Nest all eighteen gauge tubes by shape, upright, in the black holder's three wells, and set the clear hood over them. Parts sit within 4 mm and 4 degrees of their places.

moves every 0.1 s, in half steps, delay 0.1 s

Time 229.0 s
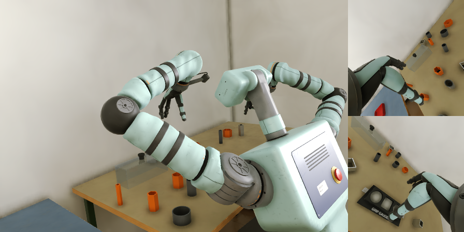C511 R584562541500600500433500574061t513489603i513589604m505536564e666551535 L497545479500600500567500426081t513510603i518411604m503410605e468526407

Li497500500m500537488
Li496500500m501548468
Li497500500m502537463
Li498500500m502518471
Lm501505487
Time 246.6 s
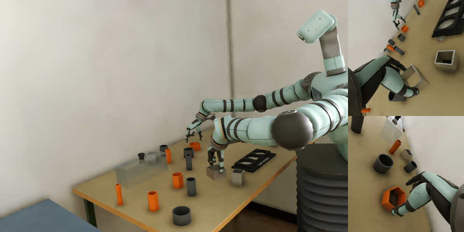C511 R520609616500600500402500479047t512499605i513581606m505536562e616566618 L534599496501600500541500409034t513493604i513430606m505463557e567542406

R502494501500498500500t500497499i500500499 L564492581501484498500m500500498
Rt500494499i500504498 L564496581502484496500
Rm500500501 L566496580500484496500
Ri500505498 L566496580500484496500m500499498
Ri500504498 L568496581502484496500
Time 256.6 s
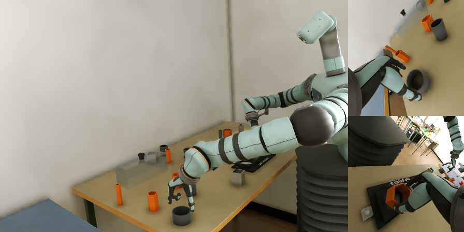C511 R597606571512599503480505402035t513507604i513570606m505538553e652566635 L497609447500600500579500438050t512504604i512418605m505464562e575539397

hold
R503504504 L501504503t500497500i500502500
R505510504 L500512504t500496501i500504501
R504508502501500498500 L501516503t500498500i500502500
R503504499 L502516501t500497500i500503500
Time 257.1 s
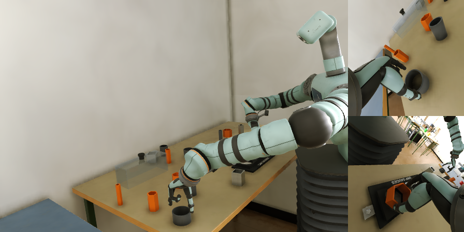C511 R597608571512599503480505402035t513507604i513570606m505538553e653567635 L497611447500600500579500438046t512501605i513420606m505464562e574540398

R503502499 L504514502t500492501i500508501m500500498
R502504501 L504512500t500501500i500499500m500499500
R500502500 L503506499m500500501
R498502499500500504500 Lm500500501
R504504502496500514500
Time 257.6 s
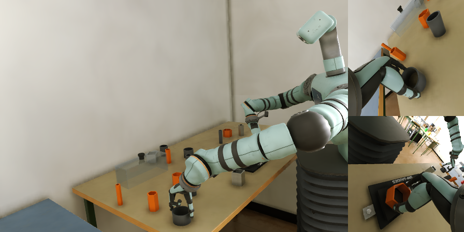C511 R597609571512599503480506402035t513507604i513570606m505538553e653568635 L497615447500600500579500438045t512500605i512422606m505463562e574542399

R512504503494500522500
R510502502497500516500
hold
hold
hold
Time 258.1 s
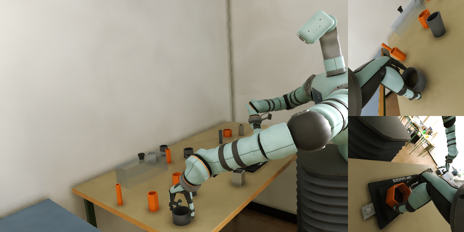C511 R597610572501600500480500402035t513507604i513570606m505538553e659570635 L497614447500600500579500438047t513501605i512421606m505463563e574542399

hold
R504504502 Lt500499500i500501500
R506510501 Lt500497500i500503500
R504508500 L502498501
Lt500497500i500503500
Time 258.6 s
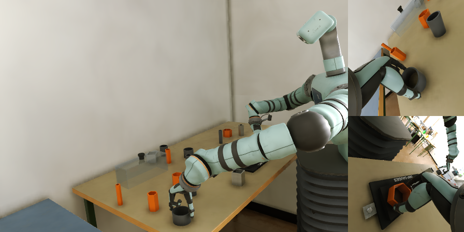C511 R598612572501600500480500402035t513507604i513570606m505538553e660570635 L497614447500600500579500438044t513499605i513422606m505463563e573542399

R500500500 Lt500497500i500503500
hold
Lt500498500i500503500
Lt500498500i500503500
Lt500498500
Lt500499500i500501500
Lt500494500i500506500m500500498
Lt501488500i501512500m500500497
Rt500511499i500489499 L503494499t501487500
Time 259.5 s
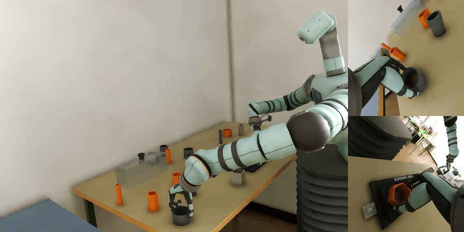C511 R597613572501600500480501402035t513507604i513570606m505538553e660571634 L497615447500600500579500438038t513496605i513427606m505463562e573542399

Rt500504500i500496500 L504484502t501486499i501513499m500500497
R502500501t500499500i500501500 L505470504m500500497
Rt500499500 L510462511t500487499
R504494500t500498500i500502500 L520458523m500500497
R503476499t500498500i500502500 L537454548499498497500
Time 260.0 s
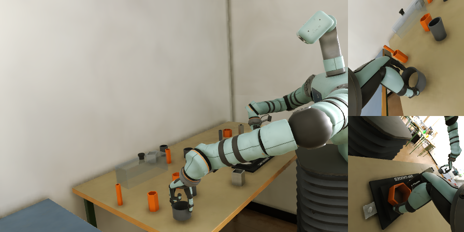C511 R597613572501600500480500402037t513505604i513572606m505538553e660571634 L498610449500600500579500438036t513494605i513428606m505463558e574539398

R501454503500502500500t500495500i500506500m500500501 L553454569
R494436513500508500500m500499504 L561460582501498498500m500500498
R485426522500518500500t500497500m500498506e498454514 L565470586502498496500
R477430529500528500500m500499506e503456512 L566480584500498496500
R473442538499534502500m500500505e509460509 L566486584500496496500m500499498
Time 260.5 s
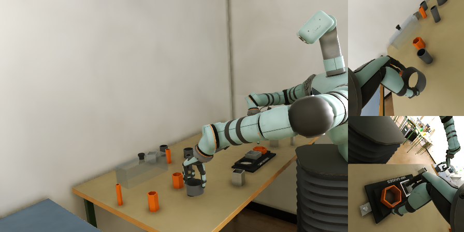C511 R596600574501600501473501404044t513501604i513578606m505537556e659562637 L512600468501600500580499440036t513495605i513428605m505463554e574533398

R472456540499536502500m500500504 L567492587502496496500
R473468538500538500500 L567494587502498496500
R473476538500538500500 L568496585500498496500e462512548
R474480536499538502500 L566496584500496496500e459510558
R474484536499538502500 L569496583
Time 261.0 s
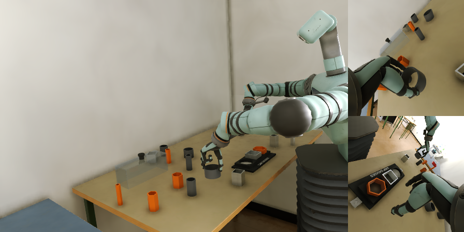C511 R587589585501600500441501419044t513500604i513578606m505536562e663552639 L530598492505600500582496442037t513495605i513428605m505462553e566536408

R474486536500538500500 L569496583502498496500
R474492536502538501500 L569498583502498496500
R474494536501536503500 L569498583502498496500
R474494536501536503500 L569498583502496496500
R474496536502538501500 L570496582
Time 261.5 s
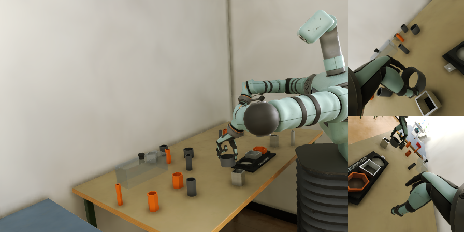C511 R579586595500600499416500445044t513500604i513578606m505536562e664547640 L549598516508600501583494445037t513495605i513428605m505462553e555540429

R474498536502538501500 L571496580499498497500
R472496536502536501500 L571498580499498497500e492496611
R476496533500532500500 L565504573501498498500
R481496526499524502500 L555510561502498496500
R490496511501512503500 L537516539
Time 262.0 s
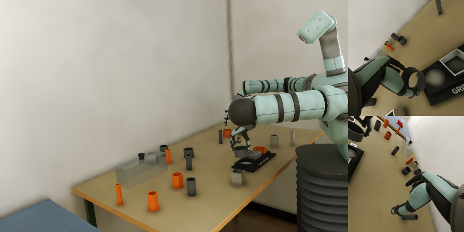C511 R571586606501600499403501477044t513500604i513578606m505536562e662546640 L567599539510600500584492447037t513495605i513428605m505462553e552541458

R498496499502504501500 L520520518
L508516506502500501500
L503512499
L503512499
L503510499
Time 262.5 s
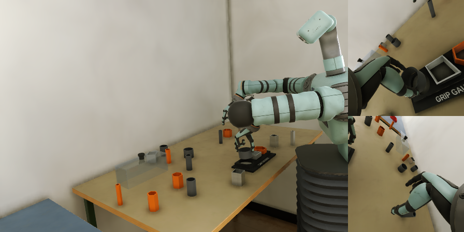C511 R570586608500600500402500483044t513500604i513578606m505536562e661547640 L573604545511599501585491447037t513495605i513428605m505462553e553545467

L502506496
hold
hold
L501496498
hold
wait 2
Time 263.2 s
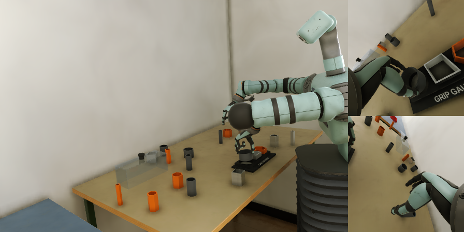C511 R570586608500600500402500483044t513500604i513578606m505536562e661547640 L573606545511599501585491447037t513495605i513428605m505462553e553546467

R502496496 L500496496
hold
hold
hold
R501496498 L503504499
L505510498
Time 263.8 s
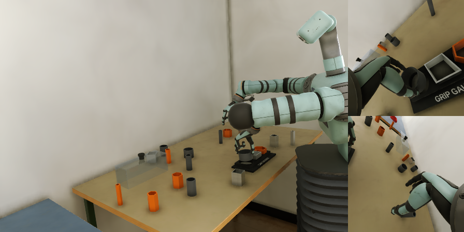C511 R570586608500600500402500483044t513500604i513578606m505536562e661547640 L573606545511599501585492447037t513495605i513428605m505462553e553546466

L504506497
L501502498
L501504498
L502504496
L499502497
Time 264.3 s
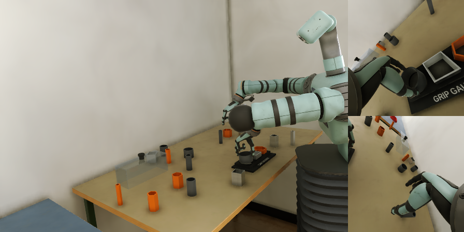C511 R570586608500600500402500483044t513500604i513578606m505536562e661547640 L573609545511599501585491447037t513495605i513428605m505462553e554548467

L499502497501500503500
L504504497500500513500
L510504498499500522500
L509500500499500515500
hold
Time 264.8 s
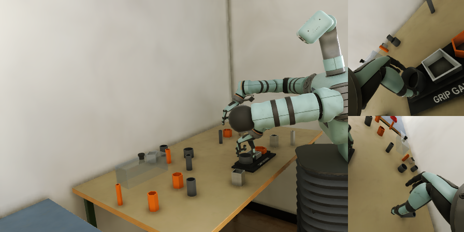C511 R570586608500600500402500483044t513500604i513578606m505536562e661547640 L573610545500600501585500447037t513495605i513428605m505462553e554549469

hold
hold
L504504497
L505510498
L503508499
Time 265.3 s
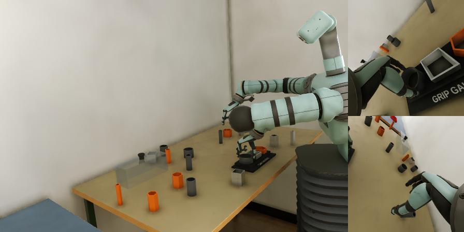C511 R570586608500600500402500483044t513500604i513578606m505536562e661547640 L574611545500600501585501447037t513495605i513428605m505462553e555550470

L501502498
L501500498
hold
hold
hold
R482496491500498500500 Lt500493500i500506500
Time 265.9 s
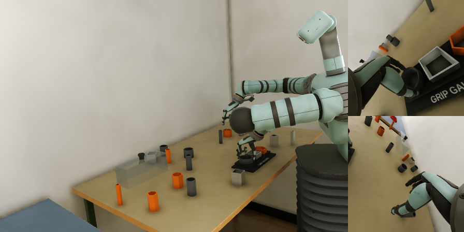C511 R570586608500600500402500483044t513500604i513578606m505536562e661547640 L574613545500600501585501447037t513495605i513428605m505462553e555551471

R459496485500496500500 L502498496t501500500i500501500
R440498478500494500500 Lt500501500i500499500
R426498474502492501500 L501494498t500502500i500499500
R413498470502492501500 L501478498t499502500i500498500
R405498466499490502500 L500460496t500503500i500497500
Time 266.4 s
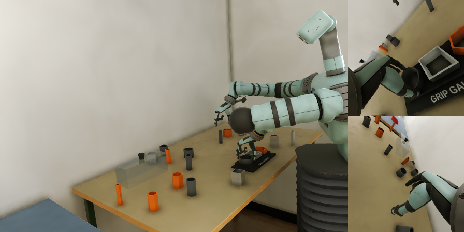C511 R557586604501600500402501478044t513500604i513578606m505536562e646554637 L574612545500600501585501447040t513496605i513426605m505462553e555551471

R402504465501488503500 L492448489t500504500i500495500m500501504
R401512466501490503500 L481442480498502499500m500500505
R403520467501490503500 L463440461498504499500m500500506
R405528466501490503500 L445440443500504500500m500500505
R411540469501492503500 L435448432500506500500i500499500m500500504
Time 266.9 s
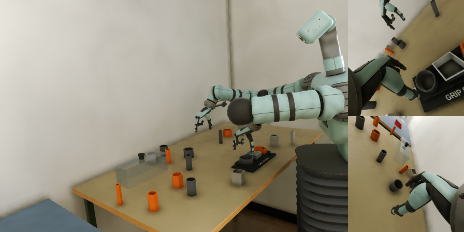C511 R529590595501600499405501468044t513500604i513578606m505536562e620560624 L569599540500600500584500446046t513501605i512421605m505463557e552541463

R422550474503494504500 L433458426500506500500m500501503
R445552481503496504500 L436468421500506500500
R472546489501498503500 L439472418500508500500
R491532496 L441478415500508500500m500500501
R500520500501500503500 L444482412499508502500
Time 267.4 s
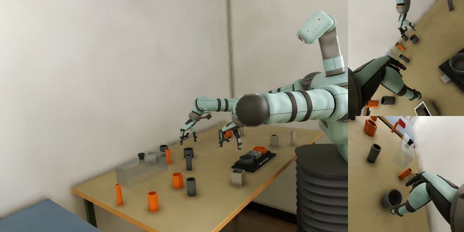C511 R511603589501600499407501462044t513500604i513578606m505536562e604563607 L550589519500600501580500441047t513501605i512420605m505464562e554535432

R502510501 L448486409497508501500
L451490406498506499500
L455494403500506500500
L460496402500508500500
L464498399500508500500
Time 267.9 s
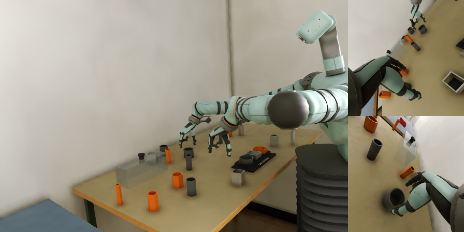C511 R510607589500600500408500462044t513500604i513578606m505536562e604565606 L536586493500600500576500435047t513501605i512420605m505463562e568530405

L468498403500506500500
L476496416497506501500
L484496435
L492498465500502500500
hold
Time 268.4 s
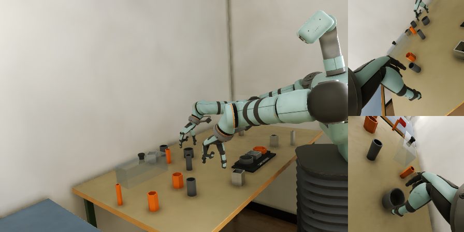C511 R510606589500600500407500462044t513500604i513578606m505536562e604565606 L527586469500600500572500431047t513501605i512420605m505463562e584525392

hold
hold
hold
hold
R505496503 L505496503
hold
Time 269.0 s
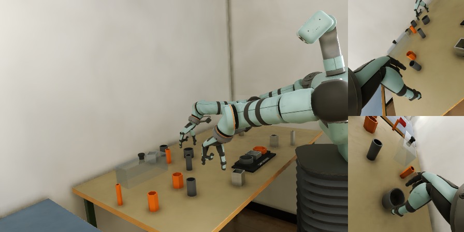C511 R510607589500600500407500462044t513500604i513578606m505536562e604565606 L527586468500600501572500430047t513501605i512420605m505463562e584525391

hold
hold
R503512499t500501500 L502498501
R502526501t500506501i500495501m500500499
R504524502t500502500i500499500m500501500
